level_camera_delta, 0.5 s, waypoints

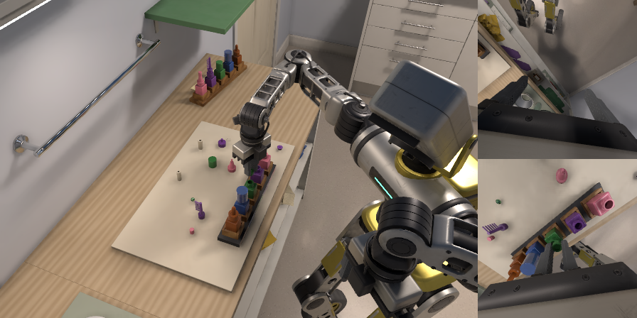R 49 891 853, 1 100 1, 73 -1 69, 18. L 216 633 308, 0 100 0, 35 0 -94, 110. Base. Camera 1837, 1 70 71, 100 -1 0

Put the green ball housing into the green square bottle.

R499512487499500500491 L500500500 B500500500
